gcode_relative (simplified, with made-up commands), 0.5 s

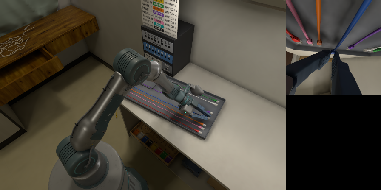R 647 -234 804, 31 -79 -53, 95 24 20, 10. Base. Camera 61 -424 1681, 40 50 -77, 70 -71 -9

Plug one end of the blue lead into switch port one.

G91 G1 X12.6 Y-54.9 Z9.5 A0.0 B0.1 C-1.1 S8.4
